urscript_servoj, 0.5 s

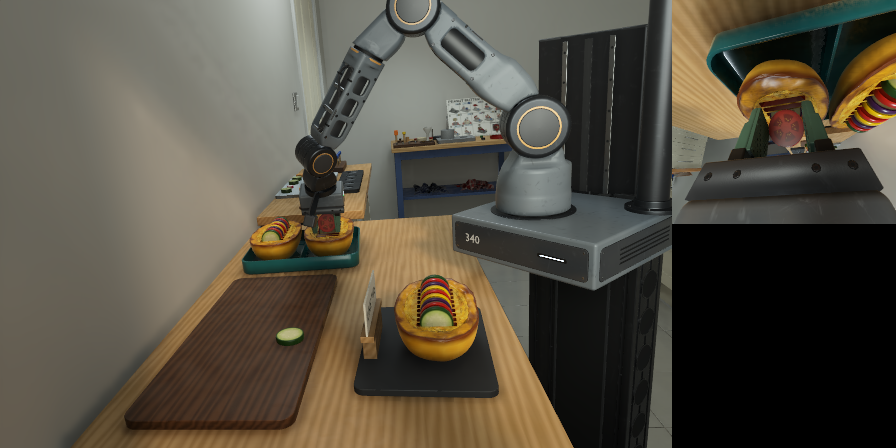R joints 45 36 111 -42 38 118, 318 -366 943, -25 -33 -91, 79 -62 1, 42. Torso joints 578. Base. Camera 902 586 1253, -52 -81 -27, -82 56 -10
servoj([0.7833, 0.6266, 1.9287, -0.7383, 0.6578, 2.0655])
rq_move(141)
set_torso([0.578])
set_base([0.000, 0.000, 0.0000])

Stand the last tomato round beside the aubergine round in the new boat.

servoj([0.8677, 0.6371, 1.8997, -0.3969, 0.5859, 1.6938])
rq_move(146)
set_base([0.000, 0.000, -0.0001])
